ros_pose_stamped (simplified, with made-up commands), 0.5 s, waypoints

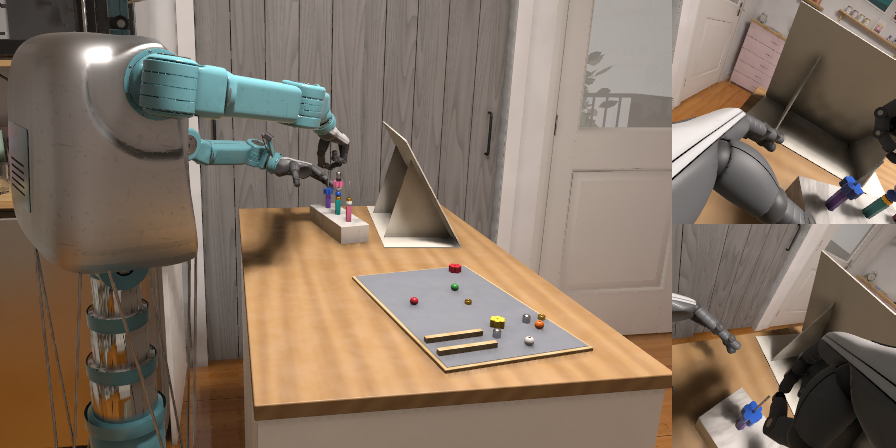R 619 89 155, -1 18 -98, 100 6 0, 2, tips 18 33 107, 19 57 109, 6 44 67. L 635 193 95, -8 -92 -37, -99 4 12, 96, tips 15 12 123, 21 -106 124, 4 -106 125. Base. Camera -360 -1256 463, 57 77 -27, 81 -59 2
right_pose: {position: {x: 0.6186, y: 0.0892, z: 0.1546}, orientation: {x: -0.682, y: -0.726, z: -0.060, w: 0.064}}
right_gripper: {position: 0.0023}
right_thumb: {thumb_x: 0.0181, thumb_y: 0.0333, thumb_z: 0.1068}
right_index: {index_x: 0.0190, index_y: 0.0568, index_z: 0.1085}
right_middle: {middle_x: 0.0065, middle_y: 0.0444, middle_z: 0.0670}
left_pose: {position: {x: 0.6350, y: 0.1932, z: 0.0946}, orientation: {x: 0.597, y: -0.574, z: 0.350, w: 0.438}}
left_gripper: {position: 0.0960}
left_thumb: {thumb_x: 0.0152, thumb_y: 0.0120, thumb_z: 0.1231}
left_index: {index_x: 0.0212, index_y: -0.1056, index_z: 0.1242}
left_middle: {middle_x: 0.0041, middle_y: -0.1062, middle_z: 0.1253}
base: {forward: 0.0000, left: 0.0000, turn_left: 0.000}

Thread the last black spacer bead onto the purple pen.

right_pose: {position: {x: 0.6192, y: 0.0993, z: 0.1510}, orientation: {x: -0.685, y: -0.723, z: -0.061, w: 0.064}}
right_gripper: {position: 0.0000}
right_thumb: {thumb_x: 0.0180, thumb_y: 0.0343, thumb_z: 0.1058}
right_index: {index_x: 0.0194, index_y: 0.0533, index_z: 0.1066}
right_middle: {middle_x: 0.0065, middle_y: 0.0442, middle_z: 0.0668}
left_pose: {position: {x: 0.6350, y: 0.1935, z: 0.0944}, orientation: {x: 0.597, y: -0.574, z: 0.350, w: 0.438}}
left_thumb: {thumb_x: 0.0151, thumb_y: 0.0119, thumb_z: 0.1231}
base: {forward: -0.0007, left: -0.0003, turn_left: 0.000}
